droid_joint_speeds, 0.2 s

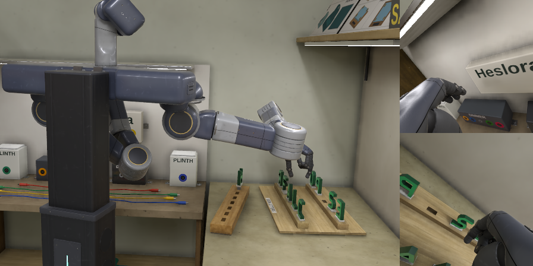R joints 73 81 -84 89 44 -100 87, 454 -516 1031, -8 -1 -100, 21 -98 0, 24, tips 15 19 124, 15 74 126, 7 43 74, -10 40 66, -21 39 60. L joints -77 62 47 132 -95 -81 10, 387 228 1182, 34 20 -92, -53 -77 -36, 96, tips 15 12 123, 21 -106 124, 4 -106 125, -13 -107 122, -28 -104 102. Torso joints 634. Base. Camera -1126 -643 1462, 94 29 -19, 30 -95 3

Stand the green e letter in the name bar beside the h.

[0.10, 0.16, -0.18, -0.50, 0.03, 0.13, -0.80, 0.74, 0.000, 0.000, 0.000, 0.000, 0.000, 0.000, 0.000, 0.000, 0.000, 0.000, 0.000, 0.000, 0.000, 0.000, 0.000, 0.00, -0.01, 0.00, 0.00, 0.00, 0.00, 0.00, 0.00, 0.000, 0.000, 0.000, 0.000, 0.000, 0.000, 0.000, 0.000, 0.000, 0.000, 0.000, 0.000, 0.000, 0.000, 0.000, 0.001, 0.000, 0.000, 0.00]
